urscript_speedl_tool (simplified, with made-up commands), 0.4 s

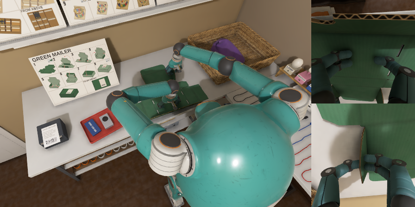R 132 911 873, -7 99 13, -94 -2 -35, 1, tips 0 -9 127, 12 9 129, -12 9 131. L 92 932 618, -1 99 17, -94 5 -34, 46, tips 0 32 129, 12 -31 130, -12 -31 130. Base. Camera 936, 1 83 56, 100 -2 0

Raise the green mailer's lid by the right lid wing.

right: speedl(in_tool([0.000, 0.000, 0.000, 0.00, 0.00, 0.00]), a=5)
right: rq_move(240)
right: set_thumb([0.000, -0.028, 0.012])
right: set_index([0.000, 0.030, 0.013])
right: set_middle([0.000, 0.037, 0.016])
left: speedl(in_tool([0.000, 0.000, 0.000, 0.00, 0.00, 0.00]), a=5)
left: rq_move(129)
left: set_thumb([0.000, 0.004, 0.001])
left: set_index([0.000, 0.000, 0.000])
left: set_middle([0.000, 0.000, 0.000])
set_base([0.000, 0.000, 0.000])
